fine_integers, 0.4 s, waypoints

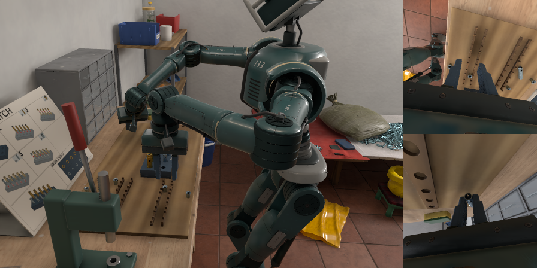R 593 -140 52, 28 -54 -79, 90 45 1, 13. L 371 336 133, 0 0 -100, 100 -1 0, 32. Base. Camera 252 1066 598, 4 -90 -42, -100 -5 3
59267,-13950,5220,13419,21591,-4460,1268,37143,33601,13345,-22331,-22086,82,3166,0,0,0

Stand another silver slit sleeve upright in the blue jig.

54307,-9646,14906,16818,23059,-822,0,37140,33597,13353,-22328,-22083,88,3166,-1,1,0
